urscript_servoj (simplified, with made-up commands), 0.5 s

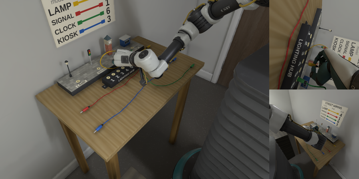R joints -29 48 97 -25 -80 41, 218 -638 73, -49 -73 -47, 83 -55 0, 1, tips 18 35 106, 19 57 108, 7 45 63, -10 43 56, -22 41 51. Torso joints 389. Base. Camera 657 44 633, -44 -58 -69, -79 61 -1
servoj([-0.5098, 0.8396, 1.7001, -0.4381, -1.4003, 0.7173])
rq_move(252)
set_thumb([0.018, 0.035, 0.106])
set_index([0.019, 0.057, 0.108])
set_middle([0.007, 0.045, 0.063])
set_ring([-0.010, 0.043, 0.056])
set_little([-0.022, 0.041, 0.051])
set_torso([0.389])
set_base([0.000, 0.000, 0.0000])

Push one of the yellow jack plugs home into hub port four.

servoj([-0.5064, 0.8283, 1.6906, -0.4591, -1.3933, 0.7248])
rq_move(255)
set_thumb([0.019, 0.040, 0.103])
set_index([0.019, 0.052, 0.105])
set_middle([0.007, 0.046, 0.063])
set_little([-0.021, 0.041, 0.051])
set_base([0.000, 0.000, -0.0004])
